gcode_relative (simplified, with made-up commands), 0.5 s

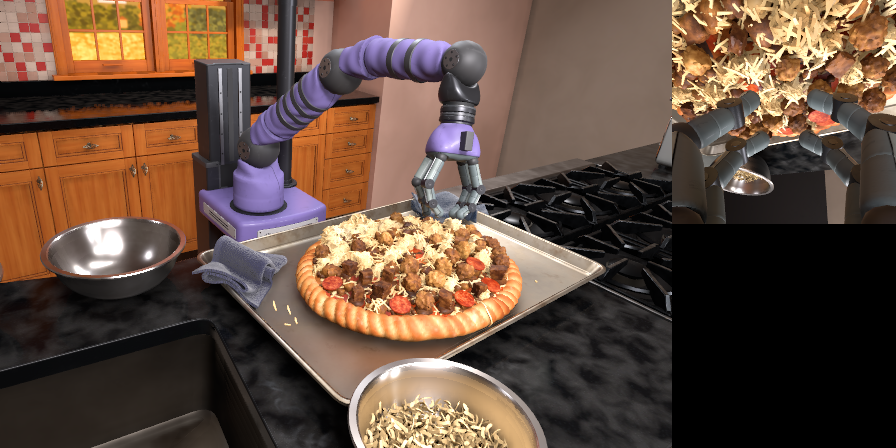R 726 9 159, 24 -23 -94, 40 91 -12, 36, tips 18 -26 147, 18 26 146, -18 20 145, -18 -21 145. Camera 1247 -636 488, -72 56 -42, 59 81 7

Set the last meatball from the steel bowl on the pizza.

G91 G1 X-25.2 Y-0.8 Z60.3 A0.0 B0.0 C0.0 S41.7
M100 (middle) 0.0 1.3 0.4
M100 (ring) 0.0 -1.7 0.6
